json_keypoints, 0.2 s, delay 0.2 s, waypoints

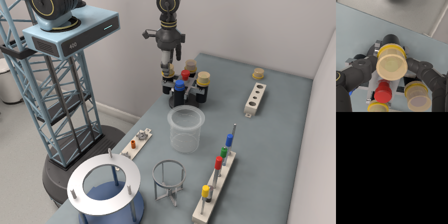R 482 151 173, -2 1 -100, -34 94 2, 41, tips 0 -33 174, 30 103 173, 0 31 177, -30 95 176. Base. Camera 977 -676 746, -39 65 -65, 86 51 0
{"arm": {"points": [484.6, 149.5, 293.1, 492.2, 122.1, 172.6, 471.3, 179.1, 173.6], "thumb": [0.0, -33.4, 174.5], "index": [30.3, 103.3, 173.2], "middle": [0.0, 30.7, 177.3], "ring": [-30.3, 95.2, 175.9]}, "base": [0.0, 0.0, 0.000]}

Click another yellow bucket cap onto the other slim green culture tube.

{"arm": {"points": [483.2, 149.5, 287.3, 489.2, 129.2, 167.0, 473.3, 172.5, 167.7], "thumb": [0.0, -3.1, 163.3], "index": [30.3, 108.3, 169.8], "middle": [0.0, -14.8, 156.4], "ring": [-30.3, 95.0, 176.0]}}
